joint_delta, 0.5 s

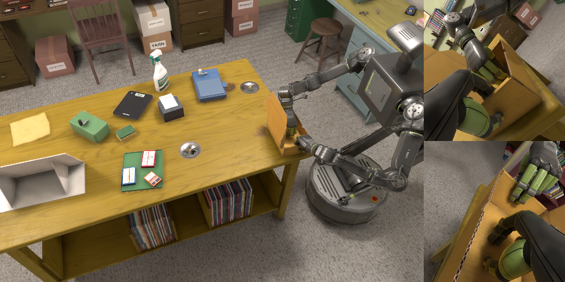R joints 45 19 -36 88 70 -87 -48, 490 -53 777, 4 1 -100, 2 100 2, 24, tips 15 29 123, 24 68 125, 7 69 125, -10 41 65, -22 40 59. L joints 46 44 -51 99 100 -50 -61, 489 85 808, 25 -36 -90, -3 93 -38, 13, tips 15 -36 123, 24 -64 126, 7 -64 126, -10 -42 60, -22 -40 54. Torso joints 312. Base. Camera 1103 1046 2125, -11 -64 -76, -98 20 -3

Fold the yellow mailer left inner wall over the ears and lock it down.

R493502496497494504495505t500496501i500502501m500500500l500500500 L484500518493533505470487t503478491i498514496m499516493r500500499l500499498 B500500500
